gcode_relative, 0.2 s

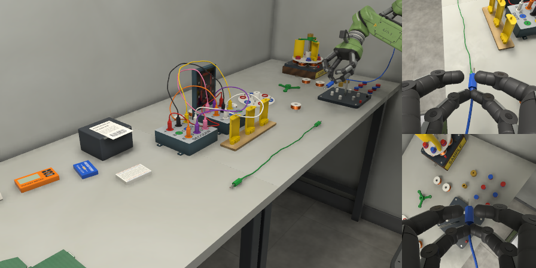R 496 -163 270, 49 -19 -85, -75 -59 -30, 12, tips 18 -14 131, 18 14 130, -18 6 144, -18 -5 142. L 537 209 164, 5 72 -69, 98 -17 -11, 12, tips 18 14 131, 18 -14 130, -18 -3 145, -18 9 145. Base. Camera 64 1481 560, 58 -69 -43, -76 -65 0

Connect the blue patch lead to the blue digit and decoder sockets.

T1 G91 G1 X13.4 Y-14.5 Z2.7 A2.4 B1.1 C-3.6 S11.6
T2 G91 G1 X14.1 Y0.5 Z19.7 A-5.1 B-3.6 C4.8 S12.0
